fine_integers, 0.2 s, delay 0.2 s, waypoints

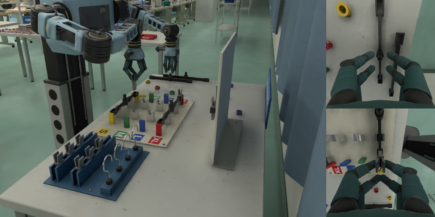R 285 43 130, 0 0 -100, -99 -17 0, 8, tips 19 -12 130, 19 12 130, -19 5 128, -19 -6 128. L 271 425 63, 0 0 -100, -17 99 0, 26, tips 19 21 131, 19 -21 131, -19 -21 131, -19 21 131. Base. Camera 1000 -1007 523, -44 80 -40, 88 48 0
28545,4292,12977,24010,-20204,12,794,1858,-1238,12983,1857,1176,12994,-1857,478,12761,-1857,-563,12767,27094,42473,6309,2703,-31265,41,2555,1855,2074,13077,1857,-2101,13139,-1857,-2073,13104,-1857,2076,13090,0,0,0

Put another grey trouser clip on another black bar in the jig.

28621,4213,12732,24007,-20244,79,0,1858,344,12253,1857,-1341,11539,-1857,-1226,11653,-1857,1308,11690,27126,42395,5631,2666,-31222,22,2448,1856,1994,13079,1857,-2062,13130,-1857,-1995,13093,-1857,1998,13079,-24,12,3
